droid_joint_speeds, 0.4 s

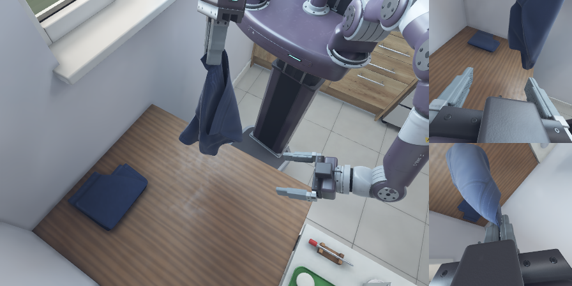R joints -27 15 1 93 0 44 -128, 493 35 612, 40 21 -89, 35 86 36, 7. L joints 41 48 25 86 -113 -72 21, 458 275 354, 39 -82 -42, -90 -43 0, 94. Torso joints 928. Base. Camera 790 308 957, -38 -33 -86, -69 73 3

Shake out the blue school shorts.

[-0.02, -0.03, 0.02, 0.03, -0.01, -0.03, -0.49, 0.92, 0.00, 0.00, 0.00, 0.00, 0.00, 0.00, 0.00, 0.00, 0.000, 0.000, 0.000, 0.000]
